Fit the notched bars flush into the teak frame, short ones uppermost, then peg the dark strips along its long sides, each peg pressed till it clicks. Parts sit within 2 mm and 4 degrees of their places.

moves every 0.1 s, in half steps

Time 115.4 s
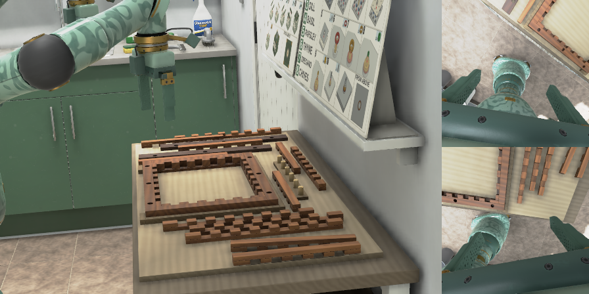C515 R461576616500600499548499412110e422537556 L411560710500600500547500412110e356509757

hold
R498500499 L498500499 B501500499
B503499496
B507499493
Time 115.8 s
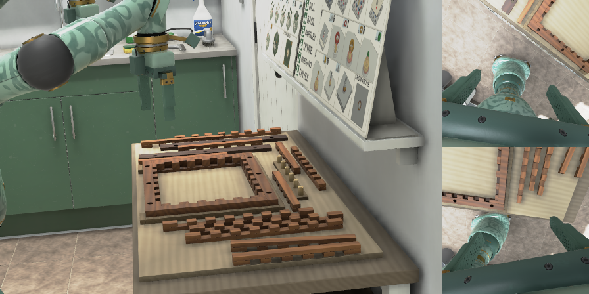C515 R461576615500600499547499412110e422538556 L412560710500600500546500411110e357509757

B510498489
B513497485
B516496482
B519496479
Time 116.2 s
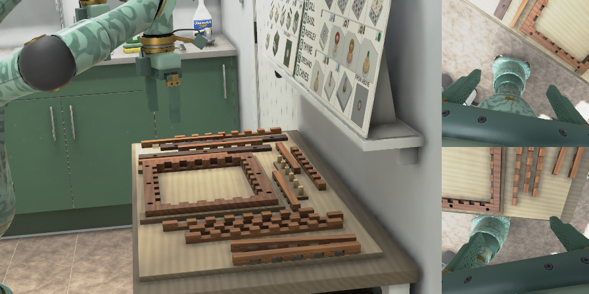C515 R465576610500600500543499410110e423538553 L420560707500600500542500409110e367509757

B521496476
B523495474
R500498500 B525495472
B527494470
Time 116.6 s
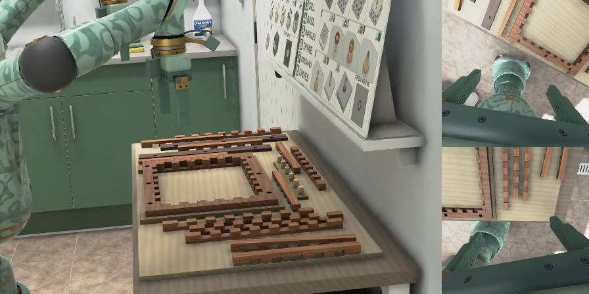C515 R471576602500600500536499407110e425537549 L434560702500600500535500406110e384509756

B527494470
B528494469
B528494469
B528494469
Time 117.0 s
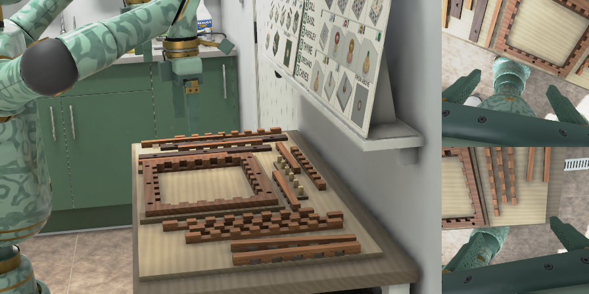C515 R478576592500600499527499404110e427537543 L450560695500600500526500403110e404509753

B526494471
B525495472
B524495474
B522496476
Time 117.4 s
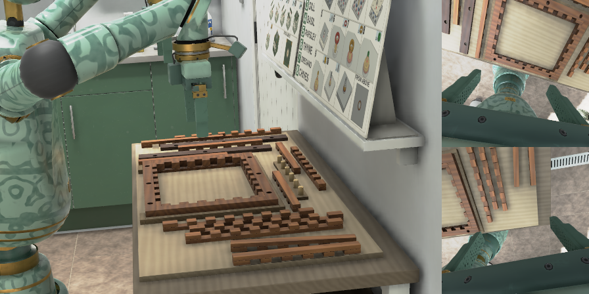C515 R482576583500600499519500402110e428537538 L463561688500600500518501402110e423509749

B519496478
B517496481
B514497485
B511498488
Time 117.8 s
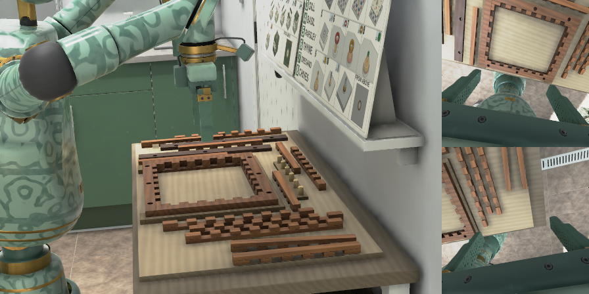C515 R485576576500600500514500401110e428537534 L471561682500600501513501401110e435509745

L499498502 B507499492
B504499495
hold
hold
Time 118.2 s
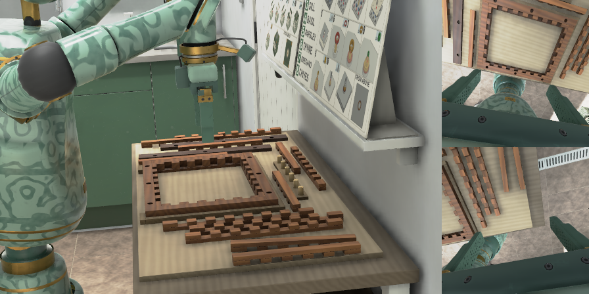C515 R486576575500600500513500401110e428537533 L473560681500600501512501401110e439509744

hold
hold
hold
hold
R501506503500494500460 L500504506500498500460
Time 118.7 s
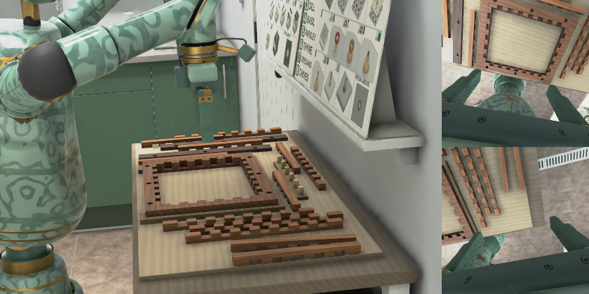C515 R486576575500600499513499401110e428537533 L473560681500600501512501401110e439509744

R504514508500488500460 L501510515500494500460
R510530514500476500460 L506522532500486500460
R517542518500464500460 L509532547500480500460
R522554522500454500464 L512544563500474500500
